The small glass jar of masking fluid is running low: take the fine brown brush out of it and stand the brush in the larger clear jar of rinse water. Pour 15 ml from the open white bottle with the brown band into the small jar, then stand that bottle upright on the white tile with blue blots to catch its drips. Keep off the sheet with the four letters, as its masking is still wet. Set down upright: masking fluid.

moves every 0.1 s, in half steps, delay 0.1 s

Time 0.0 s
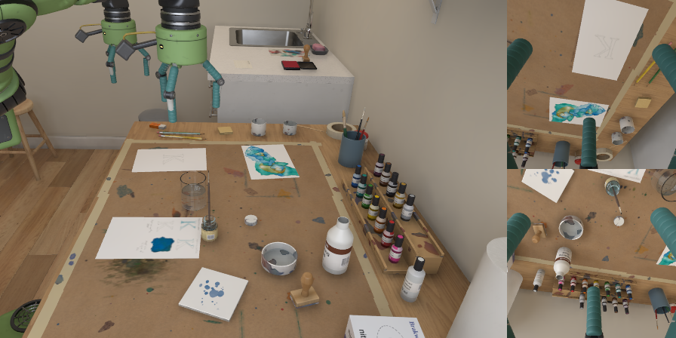C530 R471569418500600500426500567102e427517364 L416584512500600500426500567102e353538541

hold
R500504500500496500500
R500512500500488500496
R498526501500478500500
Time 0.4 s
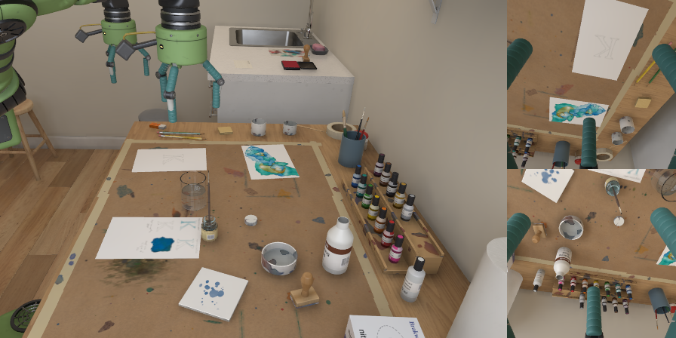C530 R471569418500600500425500567102e427517364 L416584512500600500426500567102e353538541

R499540503500466500500
R501550502500458500500
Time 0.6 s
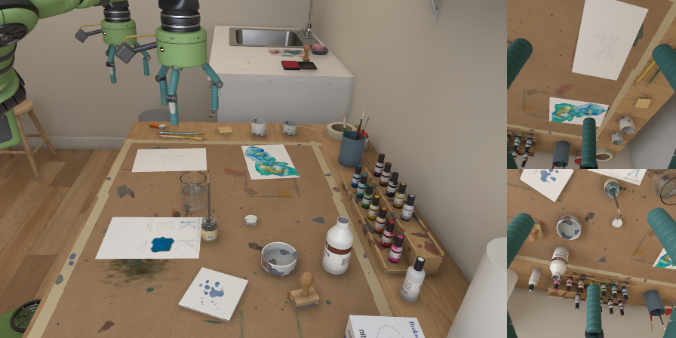C530 R471570418500600500422500563098e427518363 L416584512500600500426500567102e353538541

R501554502500454500495
R500556500500452500500
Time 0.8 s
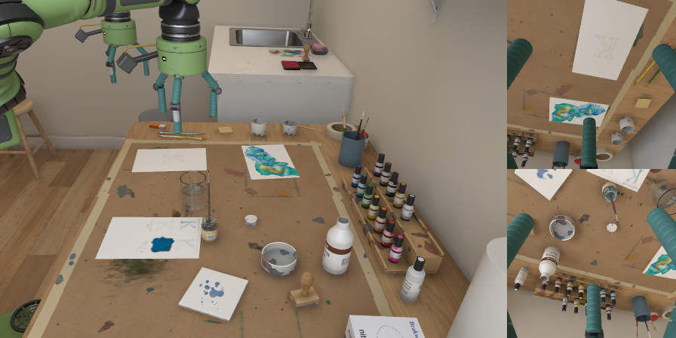C530 R471574418500600500415500553098e429521362 L416584512500600500426500567102e353538541

R498556501500452500497
R498556501500450500500
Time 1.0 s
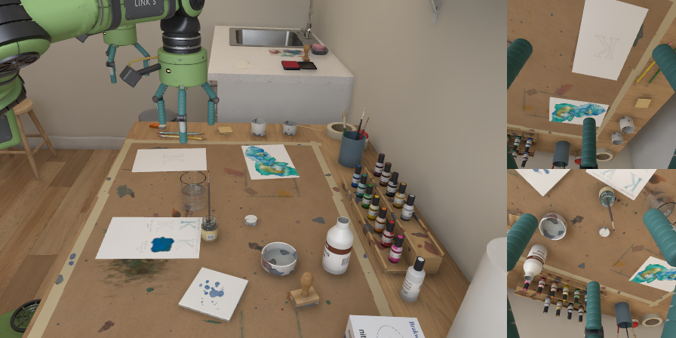C530 R471579418500600500409500541093e430524361 L416584512500600500426500567102e353538541

R499556503500450500500
R499556503500450500500
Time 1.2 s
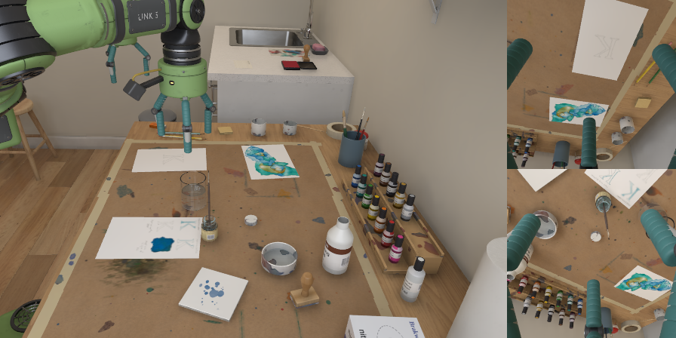C530 R471584418500600500404500527090e432527360 L416584512500600500426500567102e353538541

R499556503500452500494
R499554503500452500500
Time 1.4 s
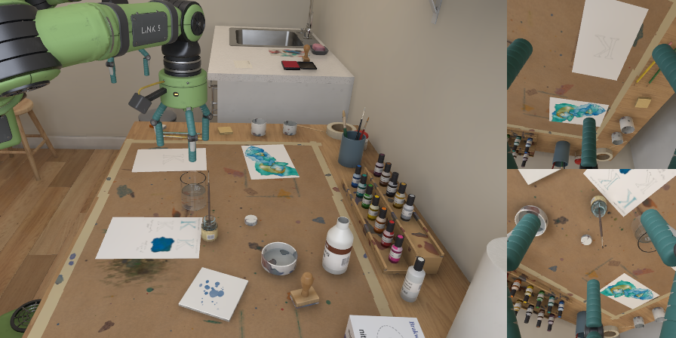C530 R471589419500600500401500512090e433530359 L416584512500600500426500567102e353538541

R499554503500452500497
R503550507500452500500
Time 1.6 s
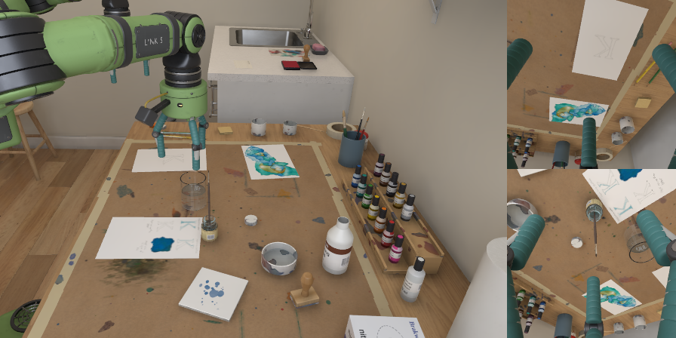C530 R471594419500600500400500498084e434533359 L416584512500600500426500567102e353538541

R505544513500452500494
R509538522500450500500
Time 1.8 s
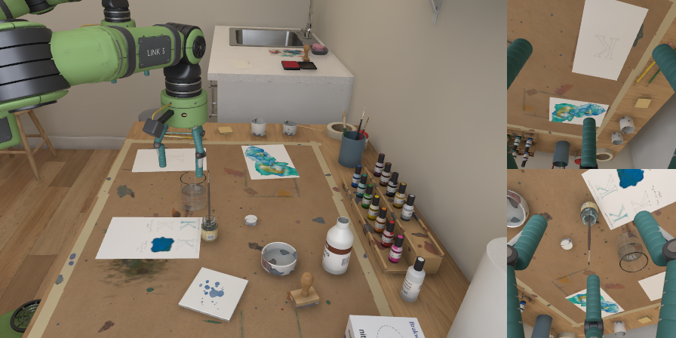C530 R471598419500600500401500484080e435535359 L416584512500600500426500567102e353538541

R514530529500450500494
R517522536500452500500
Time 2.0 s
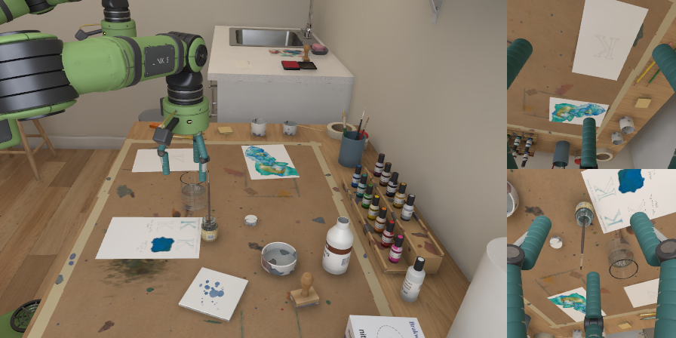C530 R471601421500600500405500470074e438538360 L416584512500600500426500567102e353538541

R522514543500452500494
R524508548499452498500
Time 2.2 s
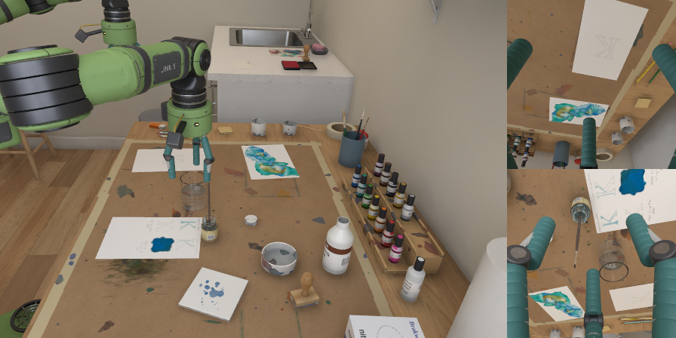C530 R473603424499600500410499456068e441542361 L416584512500600500426500567102e353538541

R528502551499454498500e558656556
R526498548500462500497e551656570
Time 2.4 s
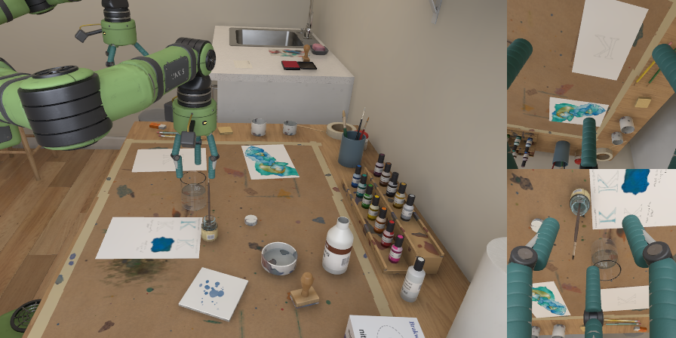C530 R475604428500600500418500443061e445550364 L416584512500600500426500567102e353538541

R523496540500470500500
R515494531500480500500
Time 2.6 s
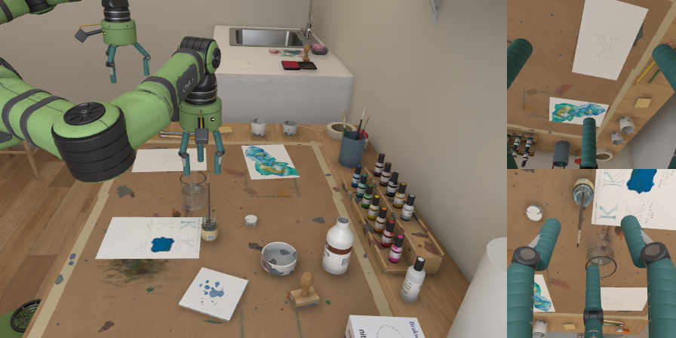C530 R477604432500600500425500434058e450565369 L416584512500600500426500567102e353538541

hold
hold
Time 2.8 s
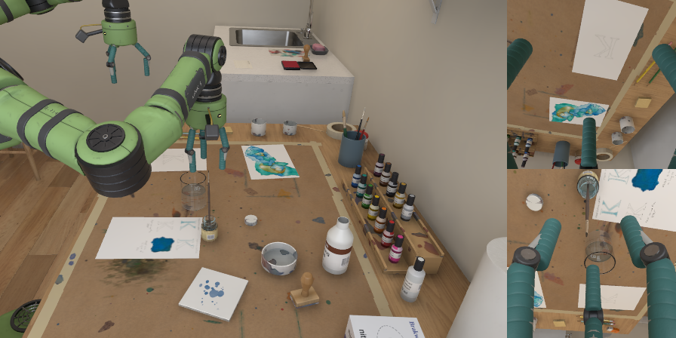C530 R479604435499600500430500428058e452572375 L416584512500600500426500567102e353538541

R501500502
hold
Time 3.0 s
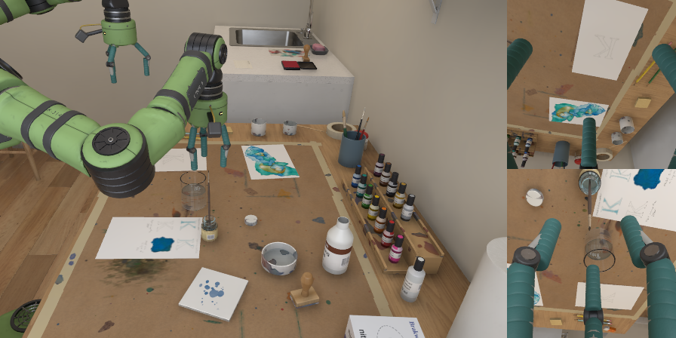C530 R479604436500600500431500427058e453573376 L416584512500600500426500567102e353538541

hold
R500514500500500500495e495488489
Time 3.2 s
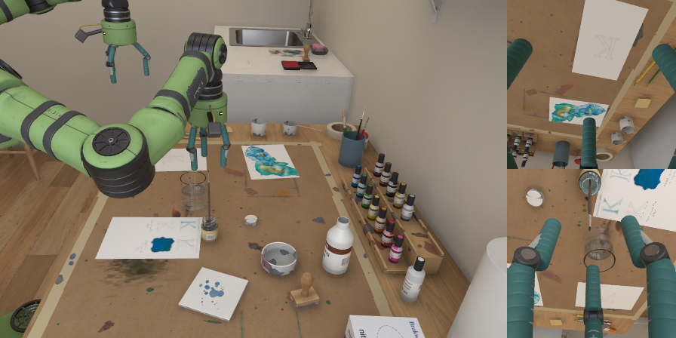C530 R479604436500600500431500427058e453573376 L416584512500600500426500567102e353538541

R500530500500500500484e492480482
R499554498e490480476
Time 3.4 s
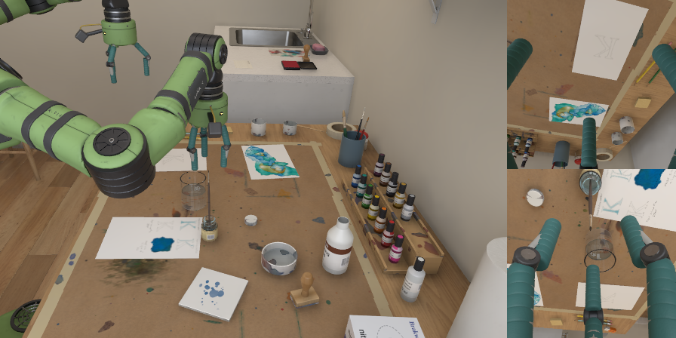C530 R479604436500600500431500427058e453573376 L416584512500600500426500567102e353538541

R502572499500500500483
R502584499
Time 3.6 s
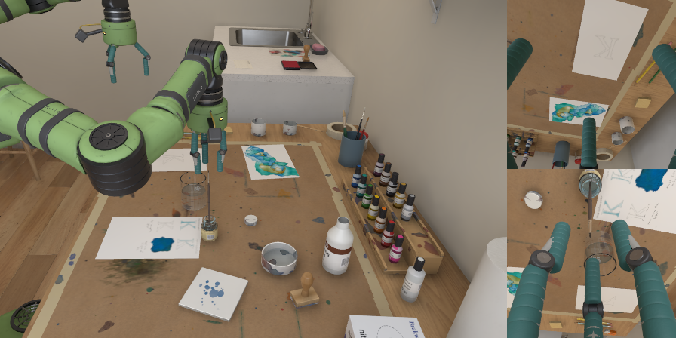C530 R479608436500600500431500427042e452571374 L416584512500600500426500567102e353538541

R502584499500500500494
R500570500
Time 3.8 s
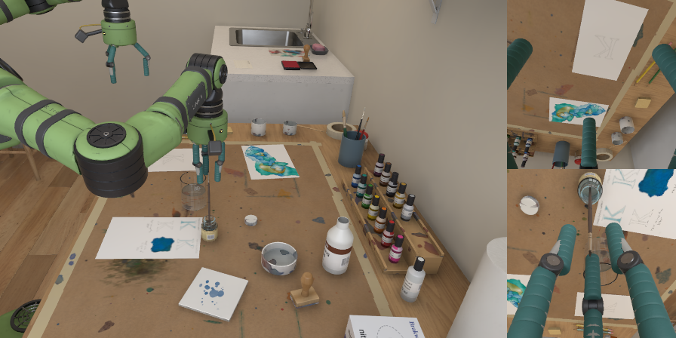C530 R479615436500600500431499427031e452571373 L416584512500600500426500567102e353538541

R500554500
R500530500
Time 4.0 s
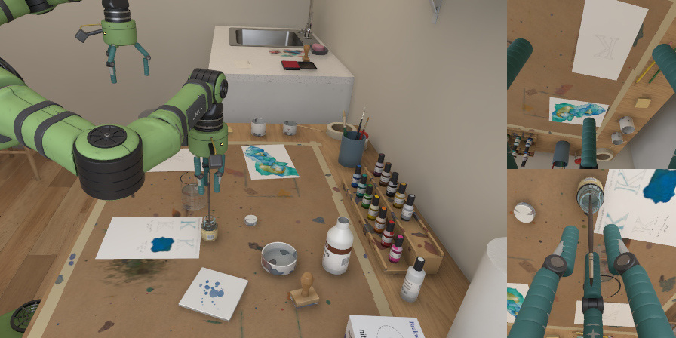C530 R479622436499600499431499427026e451571372 L416584512500600500426500567102e353538541

hold
hold
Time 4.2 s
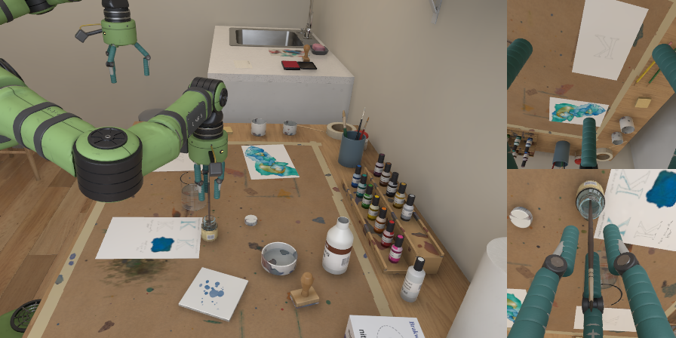C530 R479625436499600500431499427026e451572372 L416584512500600500426500567102e353538541

R500500500502500499474
hold
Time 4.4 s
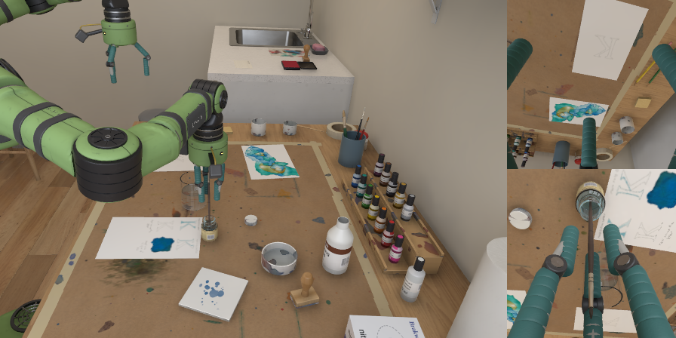C530 R479626436500600500431499427026e451572372 L416584512500600500426500567102e353538541

hold
hold
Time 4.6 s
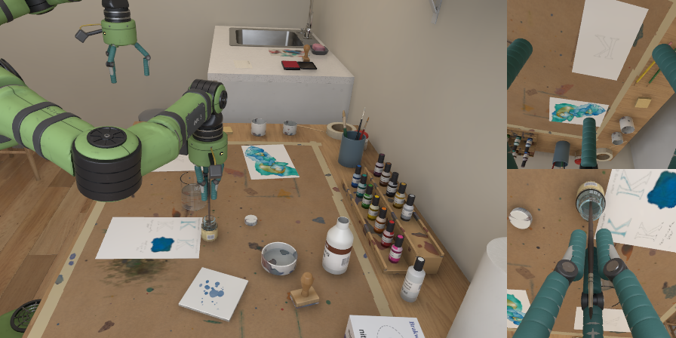C530 R479626436500600500431500427004e451571372 L416584512500600500426500567102e353538541

hold
hold
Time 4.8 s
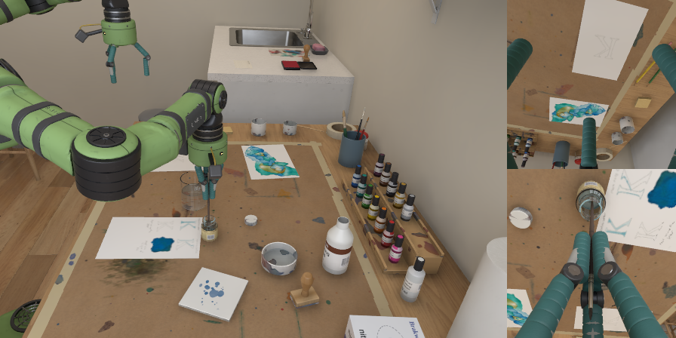C530 R479626436500600500431500427004e451571371 L416584512500600500426500567102e353538541

R500484500
R500464500
R500434500
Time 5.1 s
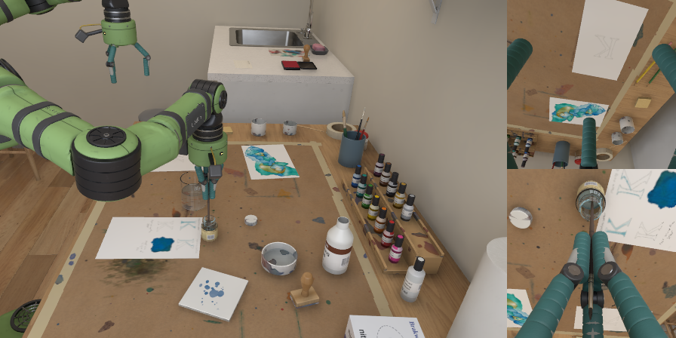C530 R479625436500600500431500427004e451571371 L416584512500600500426500567102e353538541

R500414504
R505404517498502501500
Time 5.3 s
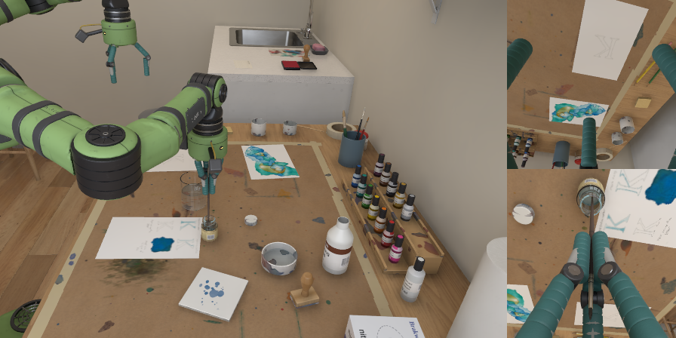C530 R479621436500600500431500427004e451570372 L416584512500600500426500567102e353538541

R509408537498506501500e532526567
R512430571498512501500e541526594
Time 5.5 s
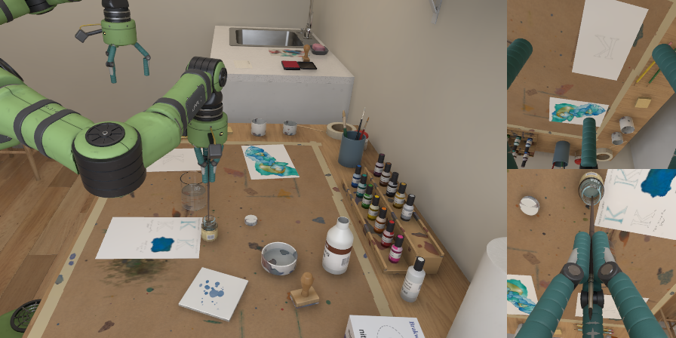C530 R479612436500600501431500427004e452571373 L416584512500600500426500567102e353538541

R506454597500516500500e543508604
R481476612500520500500e536504604
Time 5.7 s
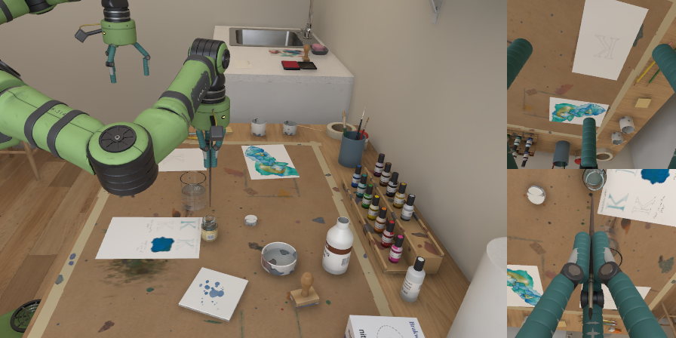C530 R480605441500600500429500429004e455573380 L416584512500600500426500567102e353538541

R457486611499522498500e529494590
R435490598499524498500e521484571
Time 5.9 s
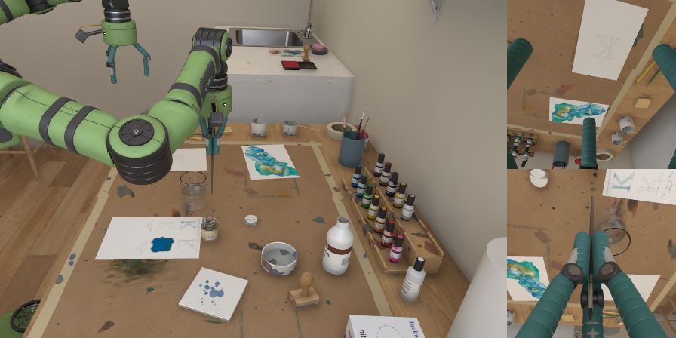C530 R480603450499600500425499433004e459574390 L416584512500600500426500567102e353538541

R427492584502522499500e516474560
R435494564503516501500e511470543
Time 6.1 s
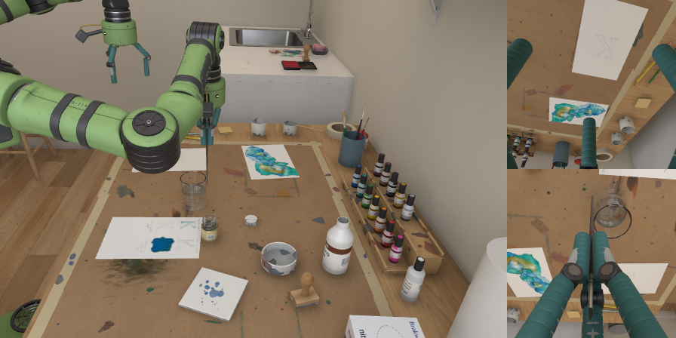C530 R475602459500600499421500439004e461573397 L416584512500600500426500567102e353538541

R452498546503512501500e507476527
R473500524
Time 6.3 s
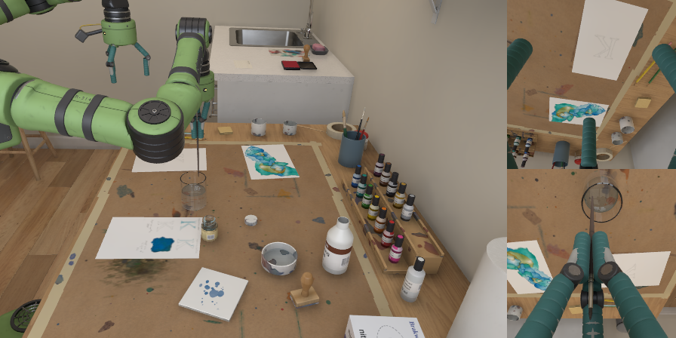C530 R469601465500600500418500443004e462571401 L416584512500600500426500567102e353538541

hold
hold
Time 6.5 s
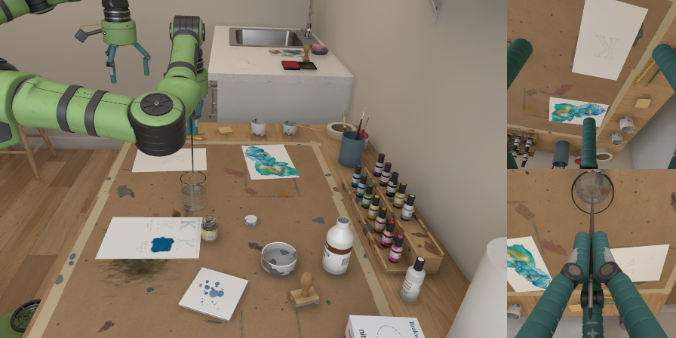C530 R466601468500600500416500445004e462569403 L416584512500600500426500567102e353538541

R500500500
hold
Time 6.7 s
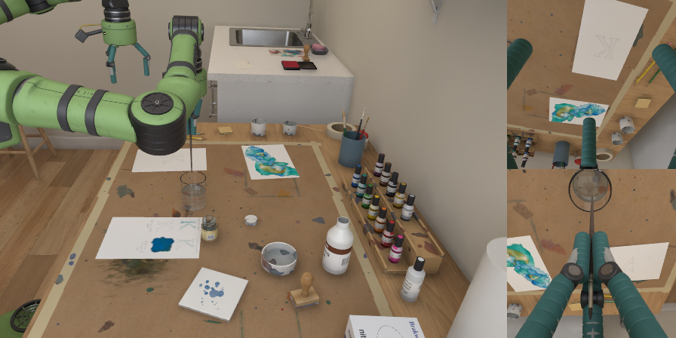C530 R465601468500600500416500446004e462569403 L416584512500600500426500567102e353538541

hold
R500514500e500498494
R500530500e499496487
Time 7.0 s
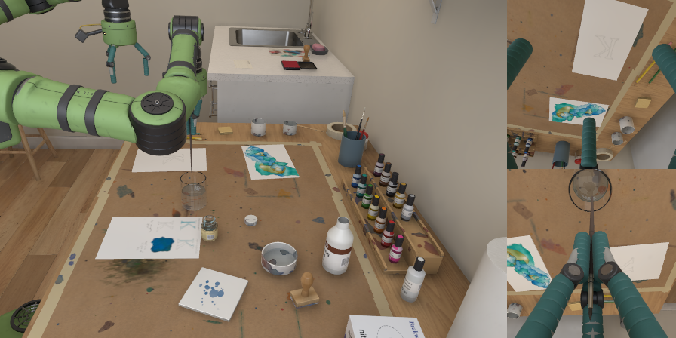C530 R465601469500600500416500446004e462569403 L416584512500600500426500567102e353538541

R502556499e498502484
R502576499499500498500
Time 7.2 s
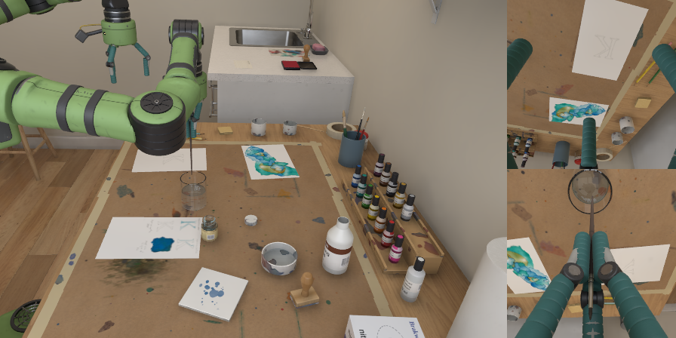C530 R465604469500600500416500446004e462569402 L416584512500600500426500567102e353538541

R502590499
R500590500
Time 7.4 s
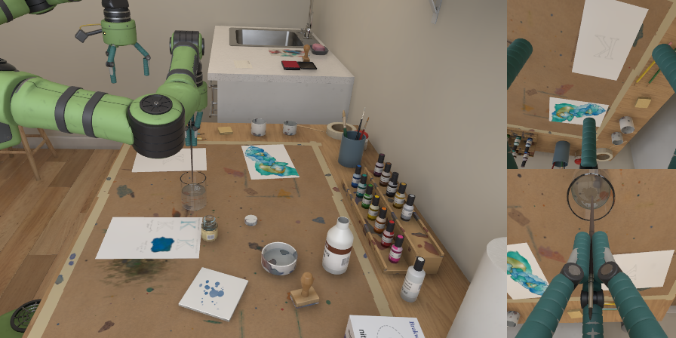C530 R466611468500600500416500446004e462569401 L416584512500600500426500567102e353538541

R500574500
R500556500
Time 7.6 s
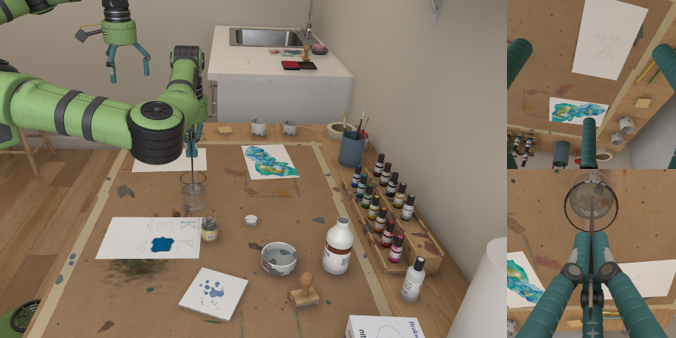C530 R466619469501600500416500446004e462572400 L416584512500600500426500567102e353538541

R502538499
R500526500
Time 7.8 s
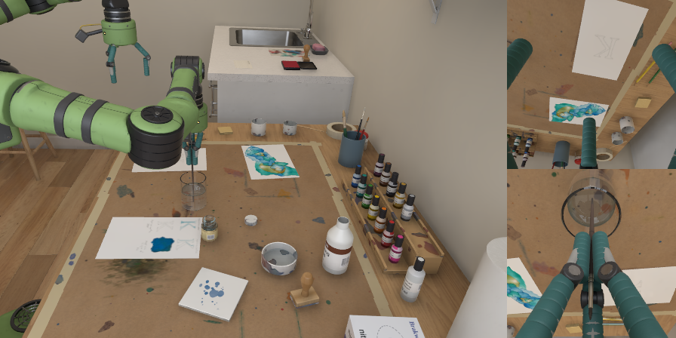C530 R466623469501600500416500446004e461574399 L416584512500600500426500567102e353538541

R500514500
hold
